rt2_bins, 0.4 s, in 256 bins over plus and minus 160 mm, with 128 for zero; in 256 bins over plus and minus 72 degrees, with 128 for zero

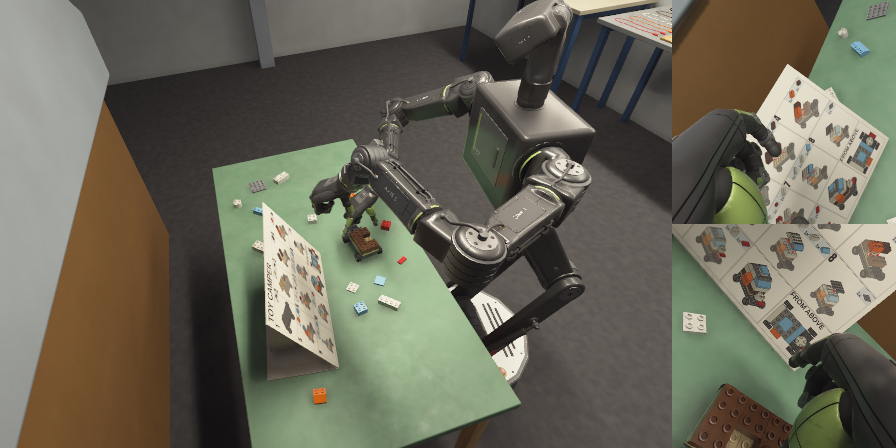R 422 -89 851, 1 2 -100, 94 33 2, 71, tips 15 -12 123, 15 105 124, 6 43 75, -10 40 66, -21 39 59. L 517 72 1080, 0 0 -100, -86 50 0, 40, tips 15 -9 115, 15 -85 117, 7 -44 74, -10 -40 66, -21 -39 60. Base. Camera 567 828 1773, -5 -72 -69, -99 12 -5

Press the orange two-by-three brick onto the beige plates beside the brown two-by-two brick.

0 125 79 118 127 129 168 152 128 145 129 128 110 128 128 128 128 128 128 128 128 128 128 128 128 128 128 128 128 148 128 128 128 128 128 128 128 128 128 128 128 128 128 128 128 128 128 128
